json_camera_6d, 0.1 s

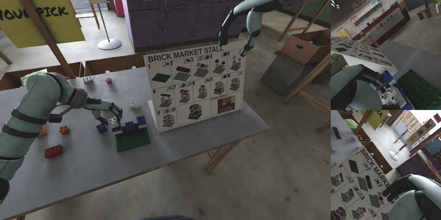R 166 -157 329, -1 64 76, -49 -67 56, 52, tips 13 7 104, 18 71 105, 3 71 105. L -191 41 487, 18 71 68, -95 32 -8, 26, tips 13 -20 104, 18 -58 105, 4 -59 105. Base. Camera 1271, 2 -64 -77
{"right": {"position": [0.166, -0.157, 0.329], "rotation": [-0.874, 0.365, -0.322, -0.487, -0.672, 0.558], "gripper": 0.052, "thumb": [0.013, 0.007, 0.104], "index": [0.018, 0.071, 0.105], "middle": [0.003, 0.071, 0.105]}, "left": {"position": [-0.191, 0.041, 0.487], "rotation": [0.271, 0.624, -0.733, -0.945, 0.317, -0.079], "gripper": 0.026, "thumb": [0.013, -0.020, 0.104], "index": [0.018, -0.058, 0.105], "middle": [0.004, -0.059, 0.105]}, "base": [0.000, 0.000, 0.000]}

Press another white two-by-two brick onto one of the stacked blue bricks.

{"right": {"position": [0.166, -0.157, 0.329], "rotation": [-0.874, 0.365, -0.322, -0.486, -0.672, 0.558], "gripper": 0.052, "thumb": [0.013, 0.008, 0.104], "index": [0.018, 0.071, 0.105], "middle": [0.003, 0.071, 0.105]}, "left": {"position": [-0.189, 0.041, 0.486], "rotation": [0.272, 0.628, -0.729, -0.946, 0.315, -0.081], "gripper": 0.011, "thumb": [0.016, -0.046, 0.094], "index": [0.017, -0.040, 0.099], "middle": [0.004, -0.049, 0.101]}, "base": [0.000, 0.000, 0.000]}
